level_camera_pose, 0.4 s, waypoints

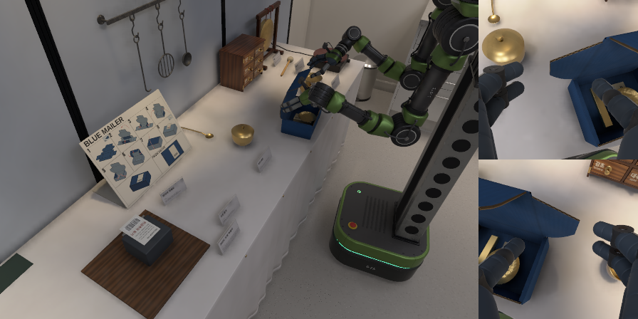R 368 790 1531, -76 65 9, 3 -10 99, 73, tips 0 -46 145, 12 45 146, -12 45 147. L 230 793 1234, -55 66 52, 68 -1 73, 73, tips 0 46 145, 12 -44 147, -12 -45 147. Base. Camera 1006, 1 67 74, 100 -1 0
R592698633424565509503490599073t500500500i500500500m500500500 L557698558445566552568499573073t500500500i500500500m500500500 B500500500

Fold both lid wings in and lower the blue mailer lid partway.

R579708636424565504506500600074 L551708570445566552569499573074
